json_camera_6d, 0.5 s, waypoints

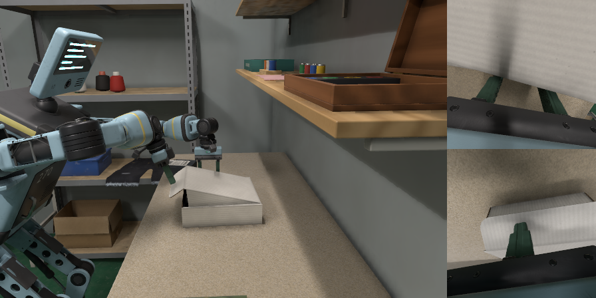R -186 113 1168, 36 90 24, -12 -21 97, 0. L -61 112 1358, 2 98 19, -100 3 -3, 60. Base. Camera 561, -1 -96 -27
{"right": {"position": [-0.186, 0.113, 1.168], "rotation": [-0.927, 0.374, -0.034, -0.121, -0.212, 0.970], "gripper": 0.000}, "left": {"position": [-0.061, 0.112, 1.358], "rotation": [0.033, 0.192, -0.981, -0.999, 0.025, -0.029], "gripper": 0.060}, "base": [0.000, 0.000, 0.000]}

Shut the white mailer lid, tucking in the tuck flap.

{"right": {"position": [-0.192, 0.100, 1.169], "rotation": [-0.845, 0.446, -0.294, -0.360, -0.069, 0.930], "gripper": 0.018}, "left": {"position": [-0.060, 0.123, 1.362], "rotation": [0.029, 0.185, -0.982, -0.999, 0.022, -0.025], "gripper": 0.060}, "base": [0.000, 0.000, 0.000]}
